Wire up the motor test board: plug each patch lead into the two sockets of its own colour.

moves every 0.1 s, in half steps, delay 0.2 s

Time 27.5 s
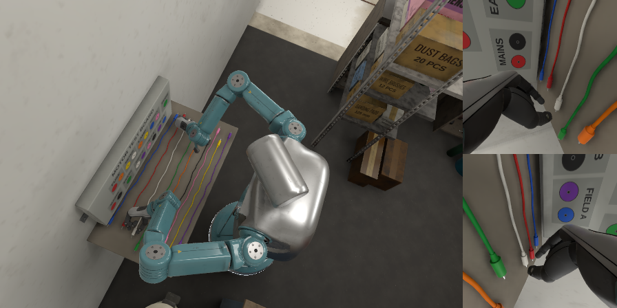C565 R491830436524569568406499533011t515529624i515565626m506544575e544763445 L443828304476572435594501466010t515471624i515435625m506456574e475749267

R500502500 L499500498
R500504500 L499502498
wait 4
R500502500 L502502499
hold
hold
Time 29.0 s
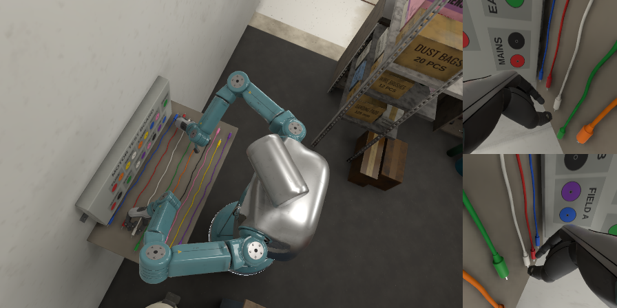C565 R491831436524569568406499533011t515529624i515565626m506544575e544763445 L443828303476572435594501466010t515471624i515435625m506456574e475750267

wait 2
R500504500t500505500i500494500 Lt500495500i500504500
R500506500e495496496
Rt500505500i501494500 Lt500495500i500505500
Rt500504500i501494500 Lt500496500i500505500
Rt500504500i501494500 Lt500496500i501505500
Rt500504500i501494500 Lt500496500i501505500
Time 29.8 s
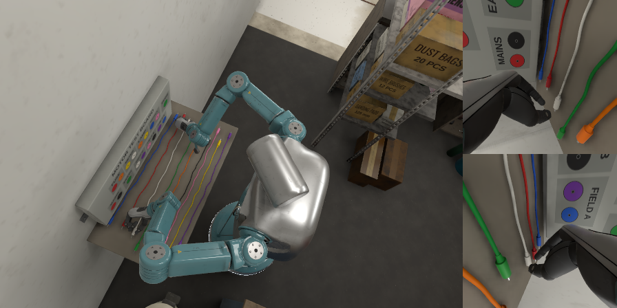C565 R491832436524569568406499533002t515534624i516558626m506544575e544763445 L443828303476572435594501466002t515466624i516441625m506456574e475750267

Rt500504500i501495499 Lt500496500i501505500
Rt500504500i500496499 Lt500496500i500505500
Rt500499500i499502500 Lt500502500i499500500
R501490502498500501500t500493500i499510500 L498500501t500509500i499490499
R502478504496500502500t500490500i499513500 Lt500511500i499488500
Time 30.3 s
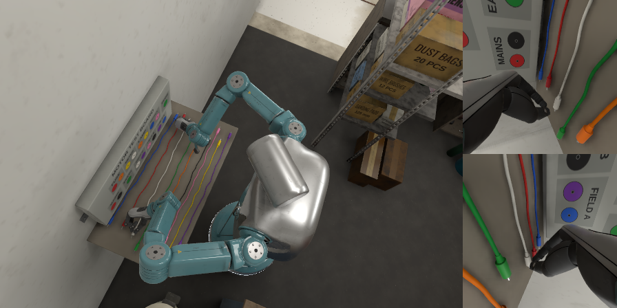C565 R491832436524569568406499533000t515539625i516552626m506544575e544763445 L443828303476572435594501466000t515461624i516447626m506456574e475750267

R502474504495500503500 L499500503t500508500i499490500
R500480504495500503500i499506500
R499488503 L498500501
hold
hold
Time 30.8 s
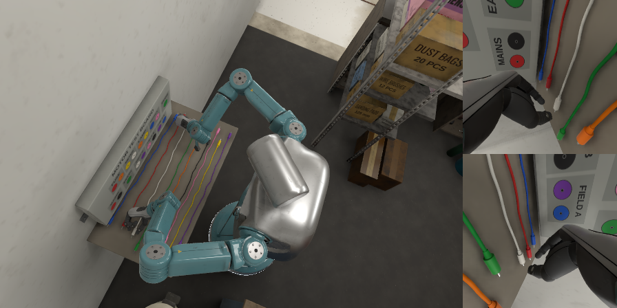C565 R491827437522572566406499533010t515529625i515565625m506544575e546760447 L443828304476572435594501466011t515471624i515436626m506456574e475750267

hold
hold
R499514498505500497500
R498526496509500495500
R499522498
hold
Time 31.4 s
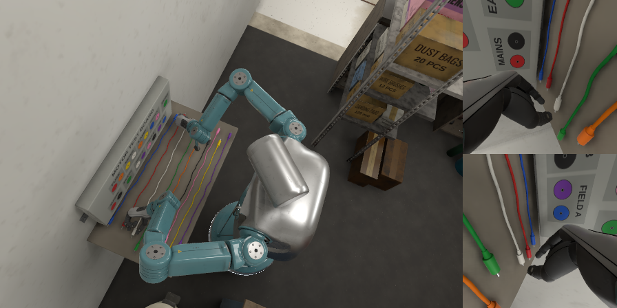C565 R491829437524569568406499533010t515529625i515565625m506544575e545762446 L443828303476572435594501466011t515472624i515435626m506456574e475750267

hold
hold
L500502500
R500502500
hold
hold
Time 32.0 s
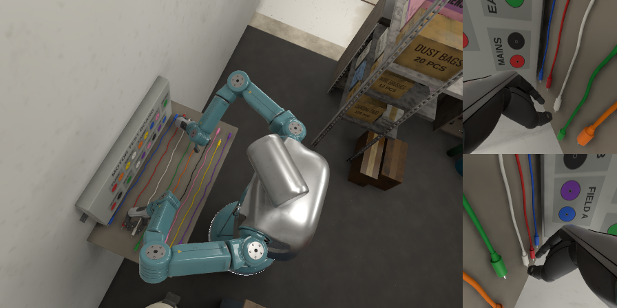C565 R491830437524569569406499533010t515529625i515565625m506544575e544763445 L443829303476572435594501466011t515472624i515435626m506456574e475750267

hold
R499502498 L499502498
hold
R500502500
hold
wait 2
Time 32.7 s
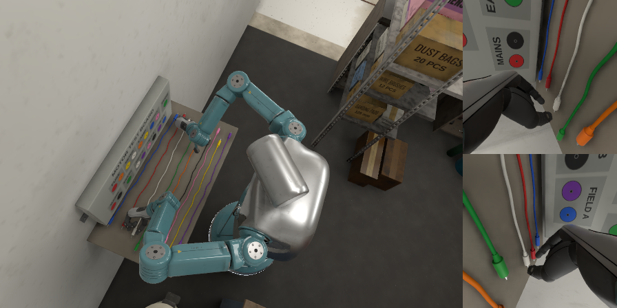C565 R491831437524569569406499533010t515529625i515565625m506544575e544763445 L443829303476572435594501466011t515472624i515435626m506456574e475750267

R500502500 L502502499
hold
R500502500 L500502500
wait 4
R500502500t500504500i500497500 Lt500497500i500503500
R500504500t500506500i501495500 Lt500495500i500505500
R500504500t500506500 Lt500495500i501506500
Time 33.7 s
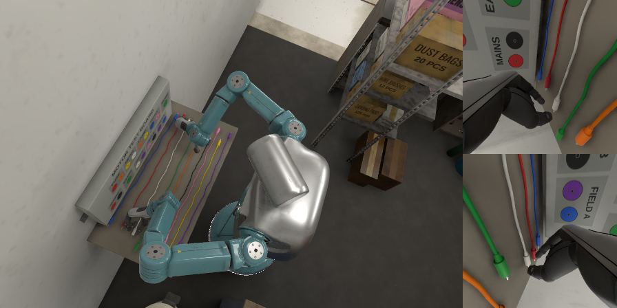C565 R491832437524569569406499533008t515530625i515564626m506544575e544763445 L443829303476572435594501466009t515470624i515437626m506456574e475750267

Rt500505500i501495500 Lt500496500i501506500
Rt500505500i500495500 Lt500496500i501506500
Rt500505500i500495500 Lt499496500i500506500
Rt499505500i500495500 Lt499496500i500506500
R500498500t500497500i500502500 Lt500502500i500498500
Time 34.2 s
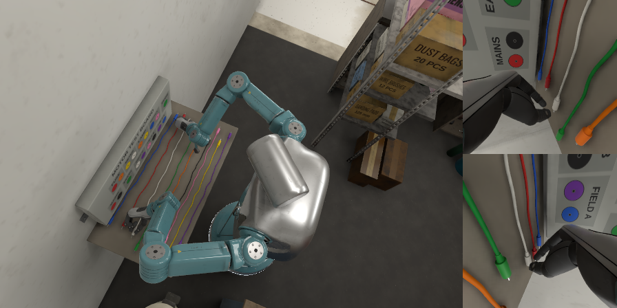C565 R491832437524569569406499533000t516538625i516557626m506544575e544764445 L443829303476572435594501466000t515464624i516445626m506456574e475750267

R500488500498500501500t500490500i499509500 L499502498502500499500t500508500i499489499e501494502
R500478500495500503500t500489500i499510500
R499476503495500503500 L499502498t500506500
R499482503496500502500
R500490500 L497502499
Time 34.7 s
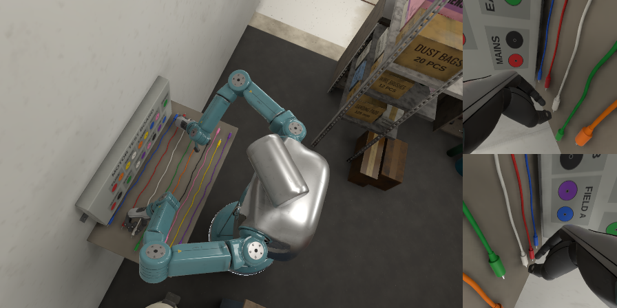C565 R491828437523571567406499533009t515530625i515564626m506544575e546761447 L443830303476572435594501466009t515471624i516437625m506456574e475749267

R500496500498500501500
hold
hold
hold
R500514500505500497500
R499524498509502495500
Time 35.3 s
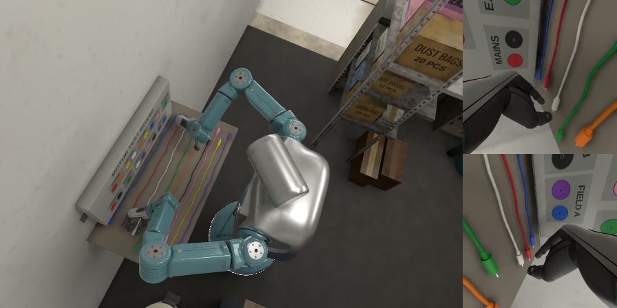C565 R491827437522572566406499533010t515529625i515565626m506544575e546761447 L442830303476572435594501466011t515472624i515436625m506456574e475749267

R499520498e484506486
hold
hold
R500500500
hold
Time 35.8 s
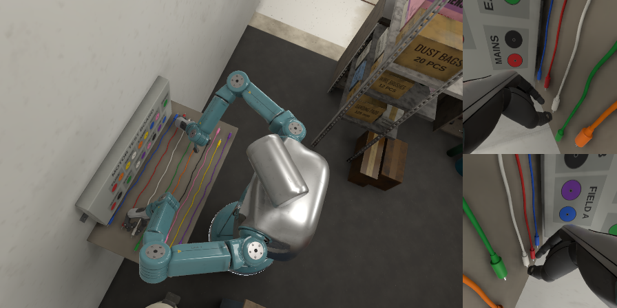C565 R490830437524569568406499534010t515529625i515565626m506544575e544762445 L442830303476572435594501466011t515472624i515436625m506456574e475749267

L500502500
hold
L500502500
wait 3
L501500497
L501502497
hold
hold
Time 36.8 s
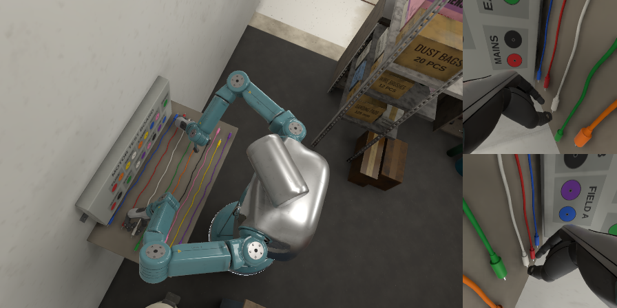C565 R491831437524569568406499534010t515529625i515565626m506544575e544762445 L442830303476572435594501466011t515472624i515436625m506456574e475750267

hold
R500502500
L500502500
R500502500
hold
hold
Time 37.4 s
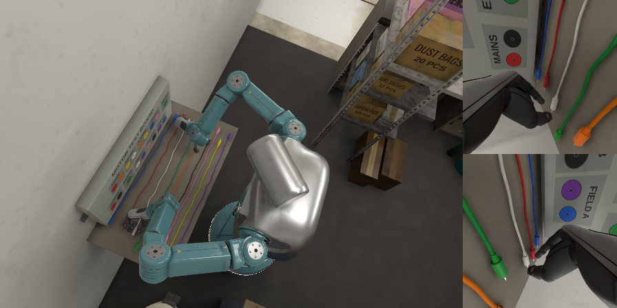C565 R491831437524569568406499534010t515529625i515565626m506544575e544762445 L442831302476572435594501466011t515472624i515436625m506456574e475750267

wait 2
R500502500t500507500i500494500 Lt500494500i500504500
R500504500
R500504500t500507500i501493500 Li500504500
Rt500506500i501493500 Lt500495500i500504500
Rt500506500i501493500 Lt500496500i500504500
Rt500506499i501493499 Lt500496500i501504500
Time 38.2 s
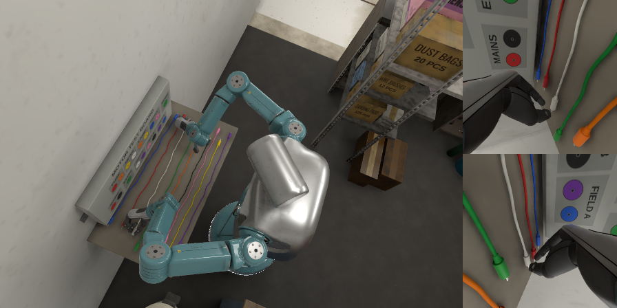C565 R491831437524569568406499534000t515536625i516557626m506544575e544763445 L442831303476572435594501466002t515465624i516440625m506456574e475750267

Rt500503499 Lt500495500i501505500
Rt500507498i501492498m500500498
Rt500505498i501494498m500500497 Lt500495500i500505500
R500502500t500505499m500500497 L500496500t500498499i500502499
Rm500500497e500498496 L499490498t501493498i501507498m500500499e504486500
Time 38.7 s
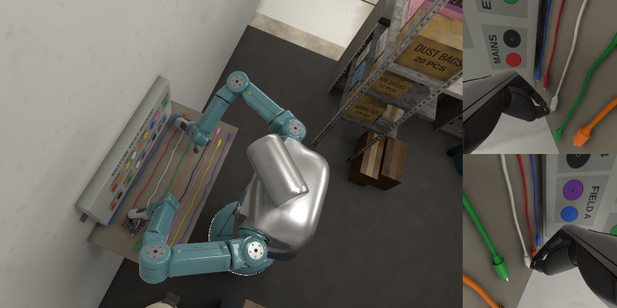C565 R491831437524569568406499534000t515541624i517551626m506544572e544763445 L442831302476572435594501466000t515459625i516446626m506456574e475750267

Rm500500497 L499484498502502499500t501488496i502511496m500500497e506476499
Ri501496499m500500497e500490491 L502478499503502501500t500495499i500504499e506474499
R502504499t501504498e500492491 L502470499501500502500m500500497e507472496
Rt500504498e501488488 L502462499501500502500i501503499m500500497e510466497
Re502486486 L502456499502500504500m500500497e512460496
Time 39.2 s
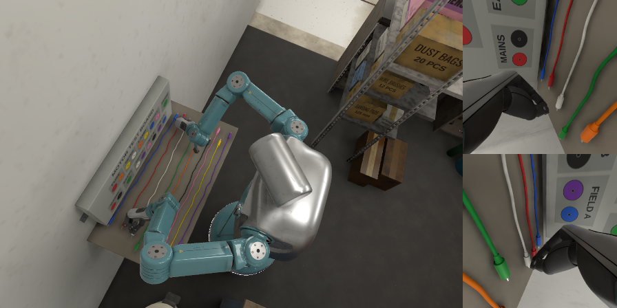C565 R491832437524569568406499534000t515541625i517552626m506544568e544761443 L443826302475573436594502465000t515458625i516447626m506456571e476744267

R500502500e501486484 L504452498e512456496
Re501484484 L504448498501500502500t500497499e512454496
Re502484483 L502444499502500504500e513452495
Rt500504499e503482480 L504442498e513448495
Re503482480 L505440497500500504500t500497498e512448496
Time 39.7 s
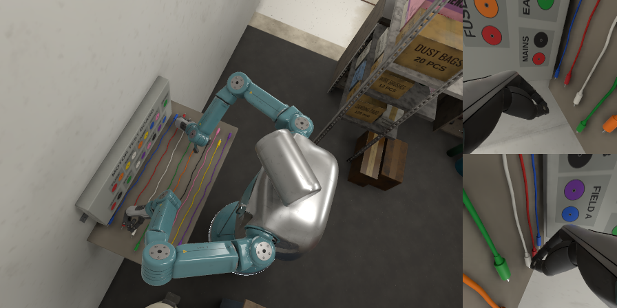C565 R490832437524569568406499534000t515540624i517551626m506544568e544757439 L443810302473573438594505465000t515458625i517447626m506456568e480732265

Ri500497499e503484480 L504442498500500504500e512448496
Re503484480 L502444499502500504500e512448496
R500500500t500504498e502484478 L502444499e512448496
Re502484478 L504444498501500502500e510450497
Re503484480 L504448498501500502500e510454497
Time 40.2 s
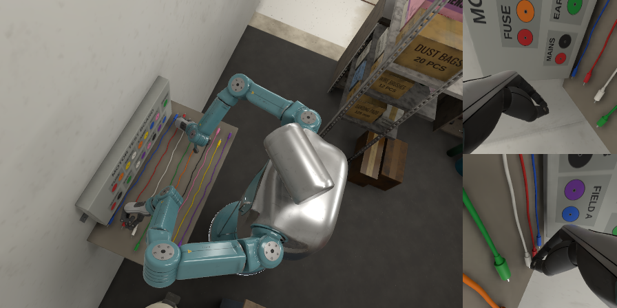C565 R490832437524569569406499534000t515540624i517551625m506544568e545752434 L444795302471573438593508465000t515458624i517447626m506456568e483718264

R500500500e503486480 L502454499501500502500e508458498
Re502488483 L502458499501500502500e506462499
Rt501504499e503490485 L503464501e506468499
R500498500i501499499e502492487 L502470499501500502500e504472500
Re502492490 L500474500e504478500
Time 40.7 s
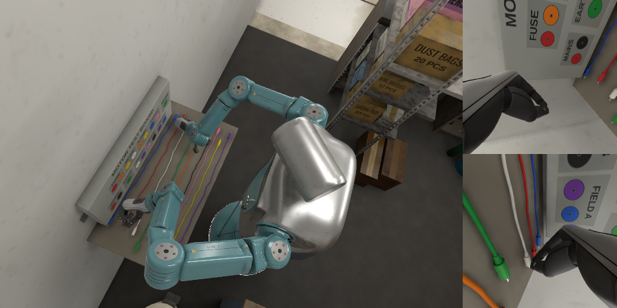C565 R491832437524569568406499534000t515539624i517550625m506544568e545749428 L445784301469573439593510465000t515458624i517447626m506456568e485707263

Rt500504498 L500480500e504482498
Rt500503499i500501500m500500501 L502488499
Ri500501500 Li500503499
Rt500505499 L500498500
R500498500
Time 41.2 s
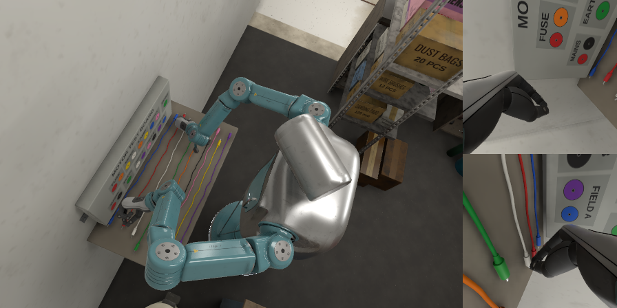C565 R490832437524569568406499534000t515538624i518549625m506544569e546748427 L445780301469573439593510465000t515458624i517447626m506456568e486703263

Rt500504498
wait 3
L498498496
Ri500501500m500500499 L495498487497502499500
L491498475495506498500
L489496463493508495500e508498460
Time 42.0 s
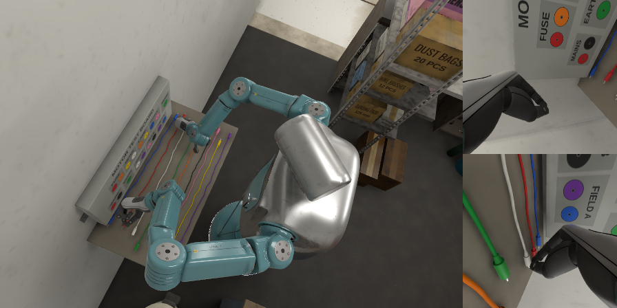C565 R490832437524569568406499534000t515538624i518549625m506544569e546748427 L444780300469573439593510465000t515458624i517447626m506456568e486703262

L488496452492510493500e512500446
L487496441489512492500e518502434
L487496432486516491500i501502499e525504426
L491494426486518491500e533502417
Ri500502500 L495496417487516493500e541510411
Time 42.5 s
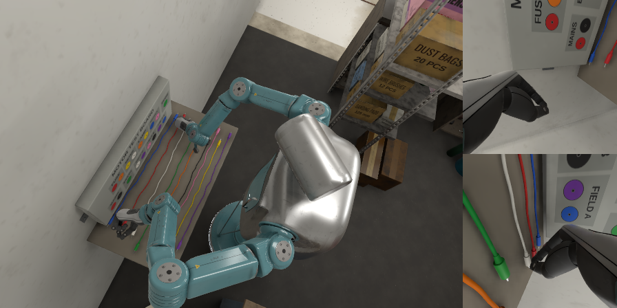C565 R490832437524569568406499534000t515538624i518549625m506544568e546748427 L441779287467569436589501455000t515458624i517447626m506456568e490703247

Ri500502500 L498494411487514496500e550514406
Ri500502500 L502492404487510498500e559522406
Rt500503499i500502500 L506492400489504501500e568530406
Ri500502500 L511494395493496504500
Ri500502500 L517498394496490505500
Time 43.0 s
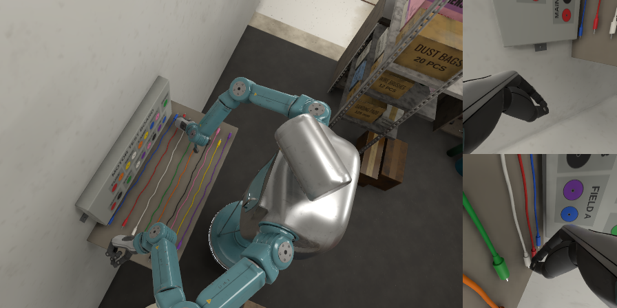C565 R490832437524569568406499534000t515538624i518549625m506544568e546748427 L441777259462562432584492446000t515458624i517446625m506456568e504708223

Ri500502500 L525504401498484505500
Ri500502500 L532514415500482504500
Ri500502500 L535524434503482505500i500503499
Ri500502500 L537532454506484503500e566582475
Ri500502500 L537536472507486501500e559592487
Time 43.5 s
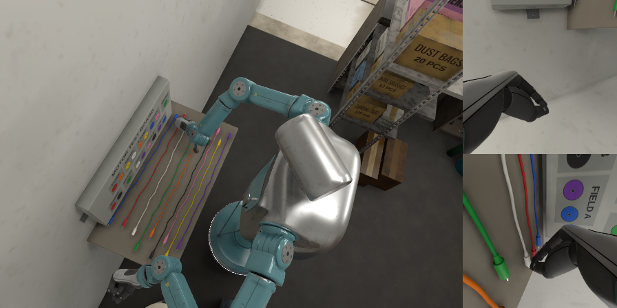C565 R491832437524569568406499534000t515538624i518549625m506544568e546748427 L449780237469561427591496458000t515458624i517446625m506456568e525725206

Ri500502500 L532538492509488500500e549594499
Ri500502500 L530538505509492500500e540584508
Ri500502500 L524536517509494500500e532576515
Ri500502500 L519532524509496500500e526570520
Ri500502500 L515524528509498500500e520560521
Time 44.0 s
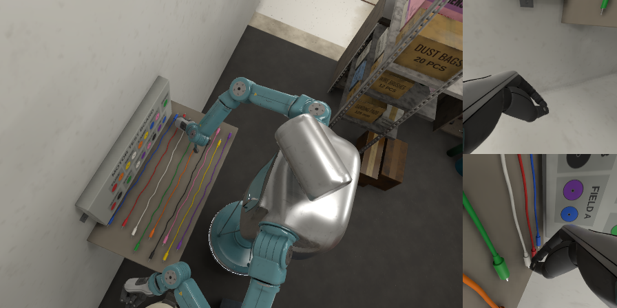C565 R490832437524569568406499534000t515538624i518549625m506544568e546748427 L457790236475567430594498465000t515458624i517447625m506456568e537748206

Ri500502500 L512520528509500500500e516550521
Ri500502500 L508514523507500501500e511538517
Ri500502500 L504510516504500500500e506526512
Ri500502500 L503506510
Ri500502500
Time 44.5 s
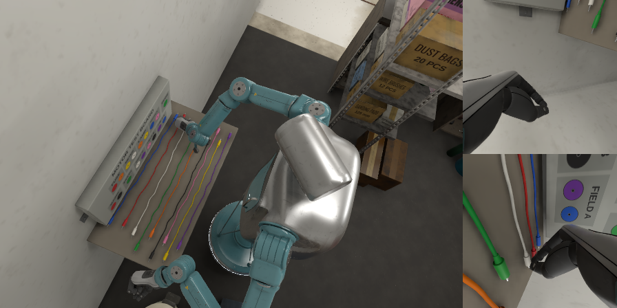C565 R490832437524569568406499534000t515538624i518549625m506544568e546748427 L459795243475572435594501465000t515458624i517447625m506456568e541760211

hold
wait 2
L494510519
R500498500t499501499i500505501m500500501 L486520543t500500499i500501500m500500501
R500496500t499494500i499512502m500500503 L481530567t500507500i499494500m500500502
R500494500t499488500i498522503m500500505 L477536582t500514500i499488500m500499504
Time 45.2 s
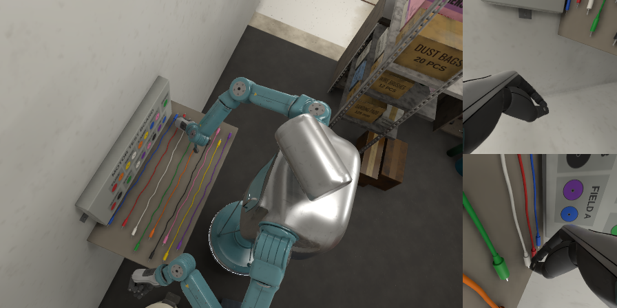C565 R491831437524569568406499534000t515538624i519549625m506544568e546747427 L459796246476572435594500466000t515458624i517446625m506456568e538764214

R500492500498500501500t500488500i497518500m500500505 L475540590501500502500t500513501i499488500m500500502
R498490501i498512499 L474540593m500500502
R498490501496500502500t501498500i499503497 L476542592i499496500m500500502
R500492500 L475542590
R501492502498500501500t500501501i499500500 L476544587m500500502
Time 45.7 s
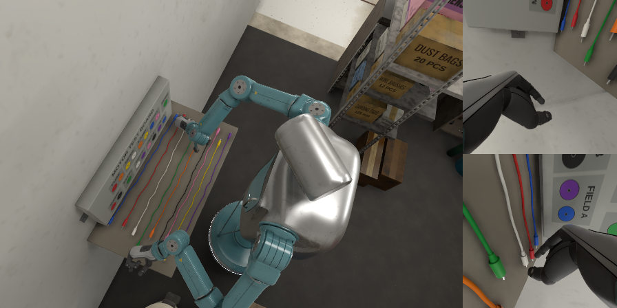C565 R490829437524570567406499534015t514525623i516567626m506544574e546746428 L452807271475572435594501466012t515472624i516434625m506456572e529780236

R501492502t500501501 L476546587
R500494500498500501500 L477550585t500499500m500501501
R500496500t500501500 L477552582
R500496500t500501500 L481548571
R500496500t500501500 L483540558
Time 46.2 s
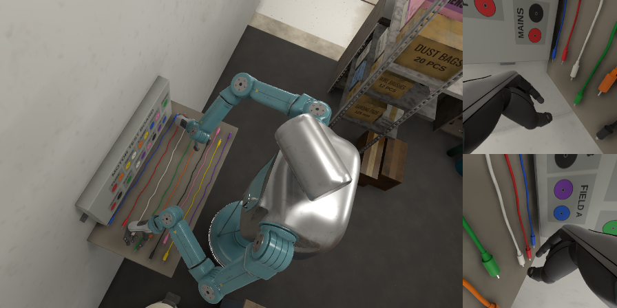C565 R490828437523571566406499534014t515527624i515568626m506544574e547744430 L446820294475571434594501466013t515472624i515433625m506456574e523787258

L490528541
R500498500t500501500 L493518526
L497510511
hold
L500500500
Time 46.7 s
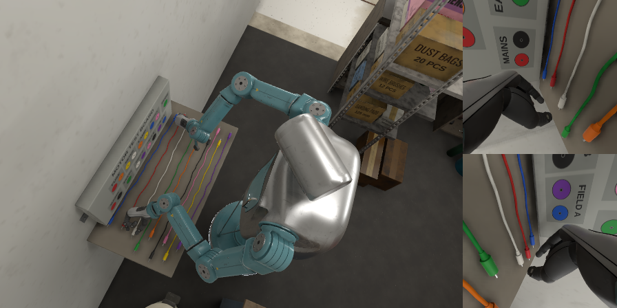C565 R490827437523571566406499534013t515528624i515568626m506544574e547744430 L443827304475572435594501466012t515472624i515433625m506457574e521787269

L500500500502500499500
hold
hold
hold
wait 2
L499498498
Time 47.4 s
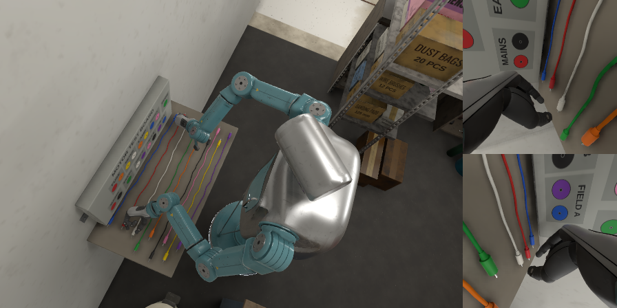C565 R490827437523571566406499534013t515528624i515568626m506544574e547744430 L443827304475572435594501466012t515472624i515433625m506457574e521787269

hold
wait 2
R503512496504500498500 L503514501495500503500
R503524492507500496500 L504526503488500504500
R502532490512500496500 L503534505487500505500
R499534494513500495500 L503536505487500505500
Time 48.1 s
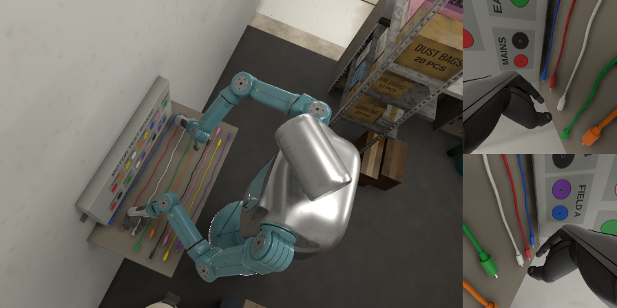C565 R491829436524569568406499534013t515528624i515568626m506544574e546746428 L443830304474569432594501466012t515472624i515433625m506457574e522788270

R500530496512500496500e500540470 L502532504488500504500
R501522497508500498500 L501522502490500503500
R502512499504500498500
hold
hold
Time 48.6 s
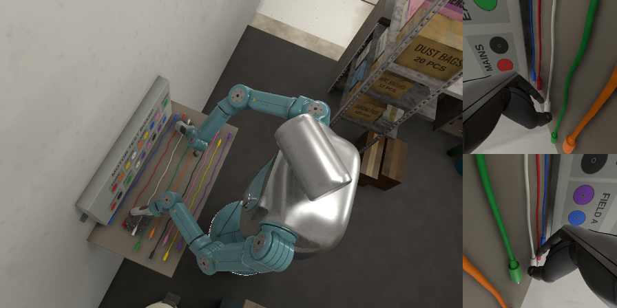C565 R491836435526563573406499534013t515528624i515568626m506544574e545754421 L444836304473562426594501466012t515472624i515433625m506457574e522788275

hold
hold
R501500502
R499502503
R499502503
hold
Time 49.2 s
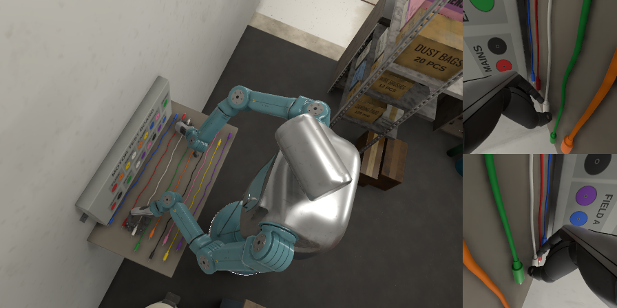C565 R491836436526562574406499534012t515528624i515567626m506544574e546754421 L443836304472562426594501466012t515472624i515433625m506457574e522788274

Rt501501500 L500502500
hold
Ri500499499
hold
Ri500498499 L500502500
Ri500501500
Rt501506499i500497500m500500499
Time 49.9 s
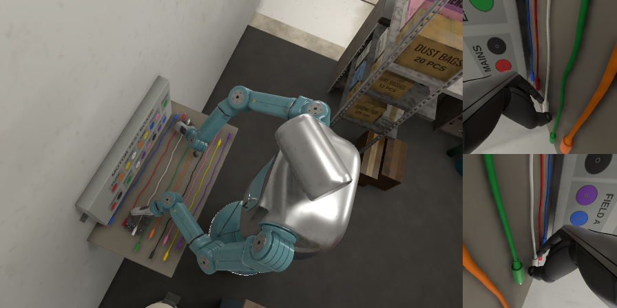C565 R491836436526563574406499534012t514528624i515566625m506544574e546754421 L444836304472562426594501466012t515472624i515433625m506457574e522788275

Rt501510497i501492498m500500497
Rt502511497i502490497
Rt501505499i501494499m500500497
Rt500498501i500501501m500500497 L500502500
Rm500500497
